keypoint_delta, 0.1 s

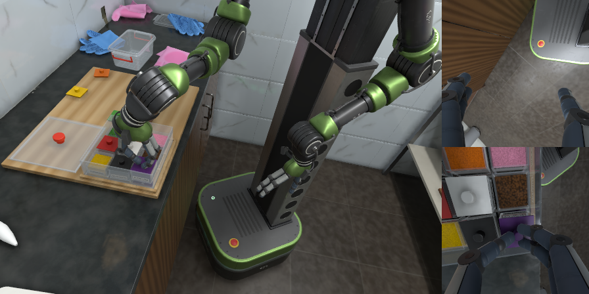R -140 587 505, 11 99 -1, 98 -11 -16, 3, tips 0 -9 144, 12 11 146, -12 11 146. L 279 750 563, -35 93 -15, 85 38 36, 126, tips 0 75 145, 12 -74 147, -12 -74 147. Base. Camera 1537, 9 71 70, 99 -12 0

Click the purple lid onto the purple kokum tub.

R501503500504499500495500502t500510496i500492497m500491496 L500500500 B500500500
